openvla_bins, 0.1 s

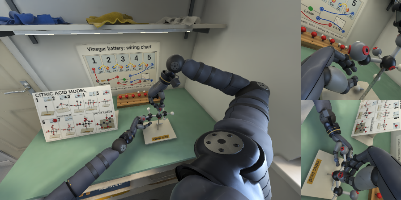R 43 27 531, 23 75 62, -97 17 16, 3, tips 15 37 124, 23 56 125, 6 56 125, -10 41 66, -21 39 60. L -7 135 635, 89 -2 46, 29 80 -53, 7, tips 16 -35 123, 23 -57 125, 6 -57 124, -10 -42 58, -21 -41 53. Base. Head -42 38. Camera 583, 0 -78 -62

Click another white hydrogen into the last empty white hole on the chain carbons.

128 128 128 128 128 128 12 128 128 128 128 128 128 128 128 128 128 128 128 128 128 128 128 128 128 128 128 128 12 128 128 129 128 128 128 128 129 128 128 129 132 128 129 131 128 128 128 128 128
